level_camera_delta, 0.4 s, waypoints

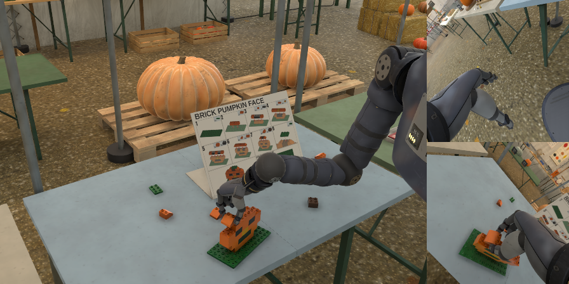R 57 744 940, 1 100 1, -78 0 63, 15, tips 15 25 124, 15 65 125, 7 45 63, -10 43 56, -22 42 51. L 398 811 508, 6 100 3, 98 -6 17, 96, tips 15 12 123, 21 -106 124, 4 -106 125, -13 -107 122, -28 -104 102. Base. Camera 1676, 1 48 88, 100 -2 0

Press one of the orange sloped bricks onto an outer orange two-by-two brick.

R498502497500500500486t504537485i507465483m500500500r500500500l500500500 L500500500500500500500 B500500500
